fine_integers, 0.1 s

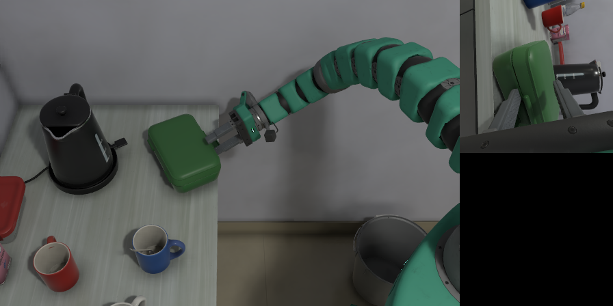R 702 19 70, 30 90 -30, 9 29 95, 53. Camera 78 594 1083, 44 -45 -78, -71 -70 0
70200,1895,6981,3785,23595,17267,5265

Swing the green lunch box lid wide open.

70195,1962,7525,3788,23593,17260,5259
